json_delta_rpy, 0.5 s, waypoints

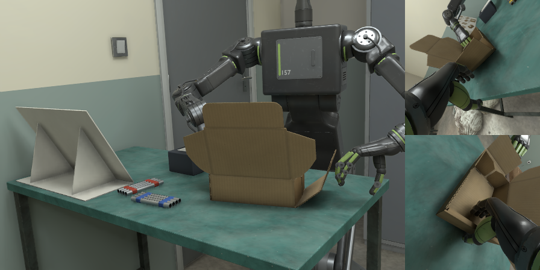R 527 -108 24, 13 -15 -98, -4 99 -16, 59, tips 15 9 125, 21 82 125, 4 84 125, -12 85 121, -28 87 109. L 513 250 56, 27 -24 -93, -10 96 -27, 61, tips 14 -9 124, 21 -85 126, 3 -85 126, -13 -85 121, -27 -87 109. Base. Camera 1549 375 399, -86 -47 -19, -46 88 -6

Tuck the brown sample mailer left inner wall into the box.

{"right": {"position": {"x": -1.6, "y": -2.6, "z": -12.6}, "rotation": {"roll": -1.7, "pitch": 0.3, "yaw": -0.1}, "grip": 0.65, "thumb": {"thumb_x": 0.0, "thumb_y": 0.6, "thumb_z": 0.3}, "index": {"index_x": 0.0, "index_y": 9.8, "index_z": -0.2}, "middle": {"middle_x": 0.1, "middle_y": -0.5, "middle_z": -0.1}, "ring": {"ring_x": 0.0, "ring_y": -0.4, "ring_z": 0.3}, "little": {"little_x": 0.0, "little_y": -0.6, "little_z": -0.1}}, "left": {"position": {"x": 2.6, "y": -61.8, "z": 5.1}, "rotation": {"roll": -5.0, "pitch": -13.0, "yaw": 4.9}, "grip": 0.63, "thumb": {"thumb_x": 0.1, "thumb_y": -0.1, "thumb_z": 0.0}, "index": {"index_x": 0.0, "index_y": -0.2, "index_z": 0.0}, "middle": {"middle_x": 0.0, "middle_y": -0.2, "middle_z": 0.0}, "ring": {"ring_x": -0.1, "ring_y": -0.1, "ring_z": -0.2}}}
